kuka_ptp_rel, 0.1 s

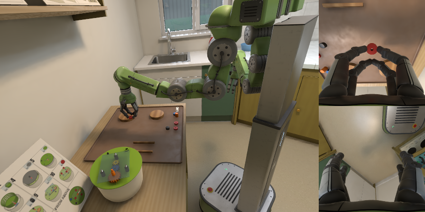R joints 48 -35 44 108 108 162 -30, 251 -385 35, 0 0 -100, 0 100 0, 126, tips 18 -74 147, 18 74 147, -18 74 147, -18 -74 147. L joints 29 8 64 41 122 146 -52, 512 435 119, 1 0 -100, 82 58 0, 19, tips 18 18 146, 18 -18 146, -18 -5 146, -18 6 146. Torso joints 739. Base. Camera -267 874 647, 66 -57 -49, -69 -71 -12

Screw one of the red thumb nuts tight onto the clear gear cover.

L: PTP_REL {A1 1.81, A2 -0.20, A3 0.51, A4 0.40, A5 -1.61, A6 2.11, A7 3.85}
L: GRIP(4.7)
